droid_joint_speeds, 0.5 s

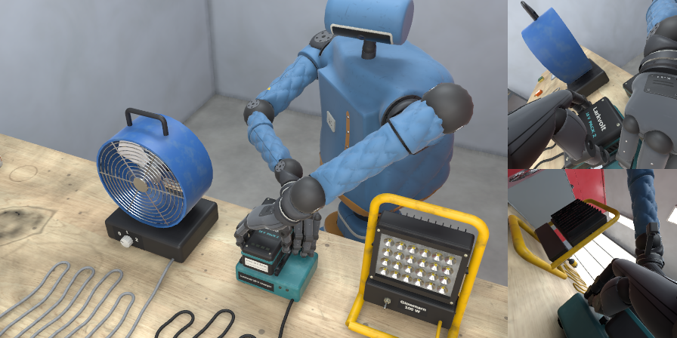R joints 76 -17 -88 75 -159 17 -146, 409 376 66, 28 64 -71, -3 75 66, 0, tips 14 48 120, 24 52 125, 6 53 126, -13 48 121. L joints -15 136 -2 106 -6 32 116, 496 352 102, -5 -4 -100, -71 70 1, 70, tips 17 -5 124, 28 -91 125, 6 -92 125, -17 -92 121. Torso joints 306. Camera 778 1162 943, -24 -77 -60, -95 32 -3

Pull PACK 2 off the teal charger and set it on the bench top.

[-0.01, 0.00, 0.00, -0.01, 0.00, -0.01, 0.00, 1.00, 0.000, 0.000, 0.000, 0.000, 0.000, 0.000, 0.000, 0.000, 0.000, 0.000, 0.000, 0.000, 0.09, -0.03, 0.05, -0.03, -0.14, 0.12, 0.18, 0.42, 0.000, 0.000, 0.000, 0.000, 0.000, 0.000, 0.000, 0.000, 0.000, 0.000, 0.000, 0.000, 0.003]
